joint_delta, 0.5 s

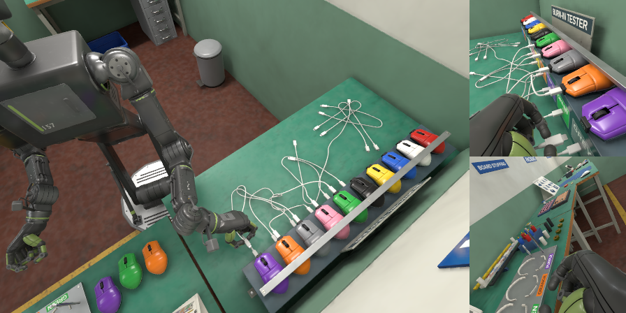R joints -25 12 -14 128 -55 -55 141, 408 -260 105, 92 16 -35, 17 -99 -1, 10, tips 17 29 107, 18 65 108, 6 43 74, -10 40 66, -22 39 59. L joints 31 9 -4 83 -35 -94 107, 580 385 98, 51 14 -85, 25 -97 -1, 3, tips 19 -33 106, 19 -56 108, 6 -45 62, -10 -43 55, -22 -42 51. Torso joints 457. Base. Camera 688 347 855, -47 13 -87, 36 93 -5

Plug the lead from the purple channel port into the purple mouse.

R501500500499500500500501t500499499i500500500m500500500r500500500l500500500 L541499502441495487494497t500498498i501507496m500501501r500500500l500500500 B500500500
